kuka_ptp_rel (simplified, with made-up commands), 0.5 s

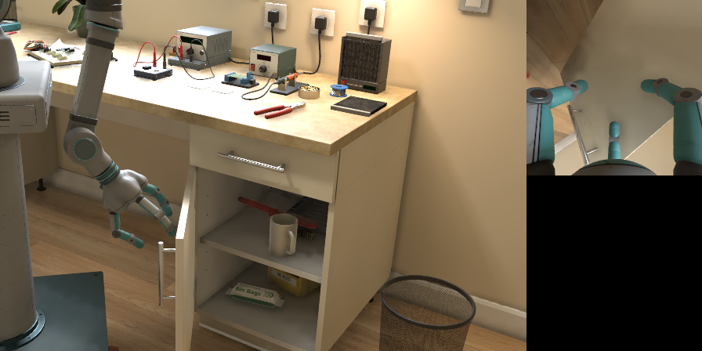R joints -35 54 41 103 28 -53 14, 388 57 510, 61 -3 -79, 79 -3 61, 105, tips 0 -62 178, 54 31 178, -54 31 179. Camera 233 -1440 1267, 25 89 -37, 97 -25 5

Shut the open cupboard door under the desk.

PTP_REL {A1 18.60, A2 -0.89, A3 -1.19, A4 -1.94, A5 -22.88, A6 0.58, A7 -11.66}
SET_thumb({thumb_x 0.0, thumb_y -0.5, thumb_z 1.0})
